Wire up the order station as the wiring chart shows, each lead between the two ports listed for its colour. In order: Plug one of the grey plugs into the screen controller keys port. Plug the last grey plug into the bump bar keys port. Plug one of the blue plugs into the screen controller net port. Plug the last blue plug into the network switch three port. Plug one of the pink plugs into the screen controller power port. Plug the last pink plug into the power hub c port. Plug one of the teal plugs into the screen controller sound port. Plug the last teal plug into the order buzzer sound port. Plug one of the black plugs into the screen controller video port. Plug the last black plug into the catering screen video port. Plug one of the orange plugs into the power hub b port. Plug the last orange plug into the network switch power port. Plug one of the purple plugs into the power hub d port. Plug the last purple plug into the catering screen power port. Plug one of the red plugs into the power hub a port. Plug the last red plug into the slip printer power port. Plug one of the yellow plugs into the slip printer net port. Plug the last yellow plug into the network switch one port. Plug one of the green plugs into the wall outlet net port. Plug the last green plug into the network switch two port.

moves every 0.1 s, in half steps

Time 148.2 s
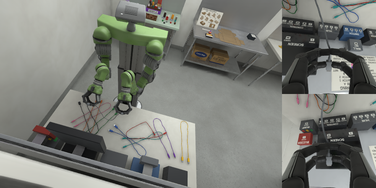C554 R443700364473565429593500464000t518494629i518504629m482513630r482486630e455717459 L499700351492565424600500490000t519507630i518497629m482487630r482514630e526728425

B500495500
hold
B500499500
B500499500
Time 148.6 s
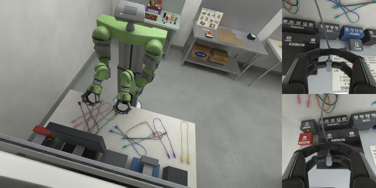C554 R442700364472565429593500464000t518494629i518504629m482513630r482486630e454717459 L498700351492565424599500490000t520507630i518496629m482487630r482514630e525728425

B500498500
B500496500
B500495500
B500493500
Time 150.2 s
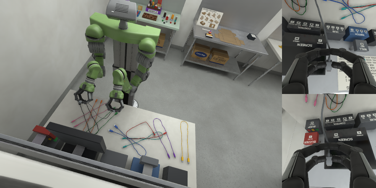C554 R430700367473565429593500464000t518494629i518504629m482513630r482486630e441717462 L485700354492565424600500490000t520507630i518496629m482487630r482514630e512728428

B501496500
hold
hold
B499499500
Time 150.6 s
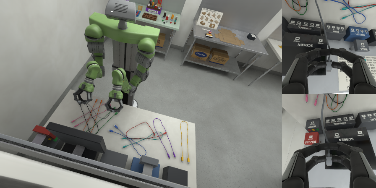C554 R429700367473565429593500464000t518494629i518504629m482513630r482486630e440717462 L484700354492565424600500490000t520507630i518496629m482487630r482514630e511728428

B499497500
B500495500
B501493500
B500492500
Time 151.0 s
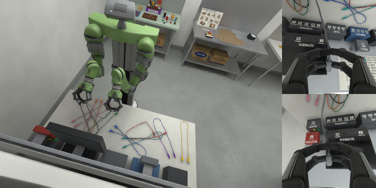C554 R427700368472565429593500464000t518494629i518504629m482513630r482486630e438717463 L483700355492565424600500490000t520507630i518496629m482487630r482514630e509728428

B500491500
B500491500
B500490500
B500490500
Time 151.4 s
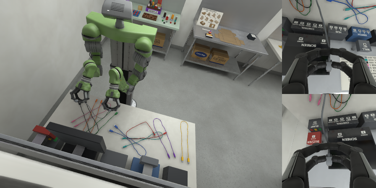C554 R423700369472565429593500464000t518494629i518504629m482513630r482486630e434717464 L479700356492565424600500490000t520508631i518496629m482487630r482514630e506728429

B500489500
B500490500
B500490500
B500491500
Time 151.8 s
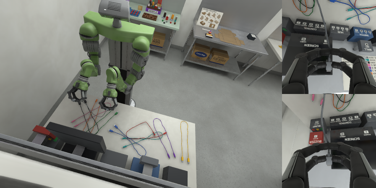C554 R419700370473565429593500464000t518494629i518504629m482513630r482486630e430717464 L474700357492565424600500490000t520508631i518496629m482487630r482514630e501728430

B500492501
B500494501
B500495500
B500497500
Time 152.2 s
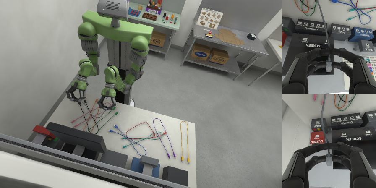C554 R416700370473565429593500464000t518494629i518504629m482513630r482486630e427717465 L472700357492565424600500490000t520508631i518496630m482487630r482514630e499728431

hold
B500499500
B500498500
B500496500
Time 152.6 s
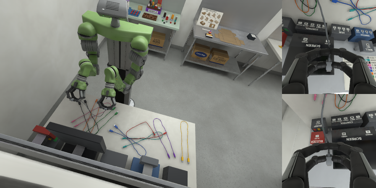C554 R416700370473565429593500464000t518494629i518504629m482513630r482486630e427717465 L472700357492565424600500490000t520508631i518496630m482487630r482514630e498728431

B500495500
B500494500
B500492500
B500491500
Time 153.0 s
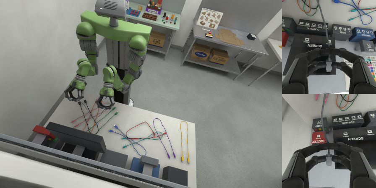C554 R413700371473565429593500464000t518494629i518504629m482513630r482486630e424717466 L469700358492565424600500490000t520508631i518496630m482487630r482514630e496728432

B500490500
B500490500
B500490500
B500490500
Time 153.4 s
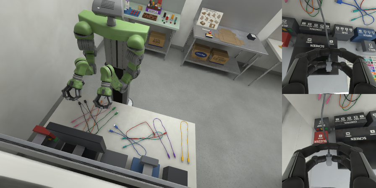C554 R409700372473565429593500464000t518494629i518504629m482513630r482486630e420717467 L464700359492565424600500490000t520508631i518496630m482487630r482514630e491728433

B500490500
B500490500
B500491500
B500492500
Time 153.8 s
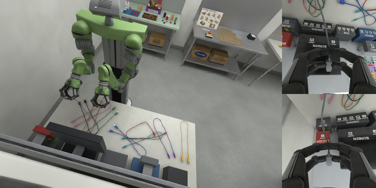C554 R405700373473565429593500464000t518494629i518504629m482513630r482486630e416717468 L460700360493565424600500490000t520508631i518496630m482487630r482514630e487728434

B500494500
B500495500
hold
B500498500
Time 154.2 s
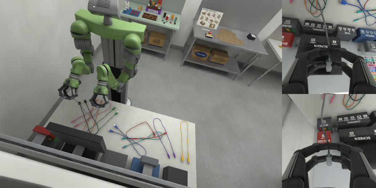C554 R403700373473565429593500464000t518494629i518504629m482513630r482486630e414717468 L459700361493565424600500490000t520508631i518496630m482487630r482514630e485728434

hold
B500498500
B500496500
B500494500
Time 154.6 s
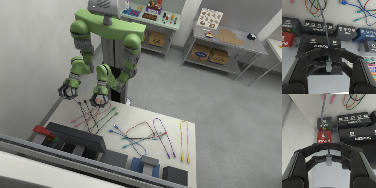C554 R402700374473565429593500464000t518494629i518504629m482513630r482486630e413717469 L458700361492565424600500490000t520508631i518496630m482487630r482514630e484728435

B500492500
B500491500
B500490501
B500490501
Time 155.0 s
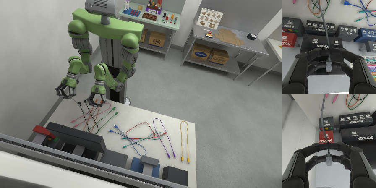C554 R398700374473565429593500464000t518494629i518504629m482513630r482486630e410717469 L454700362493565424600500490000t520508631i518496630m482487630r482514630e481728435

B500490500
B500490500
B500491500
B500492500
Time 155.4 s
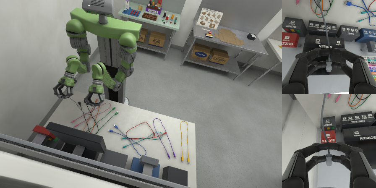C554 R394700375473565429593500464000t518494629i518504629m482513630r482486630e406717470 L450700363493565424600500490000t520508631i518496630m482487630r482514630e477728436

B500494500
B500496500
hold
hold
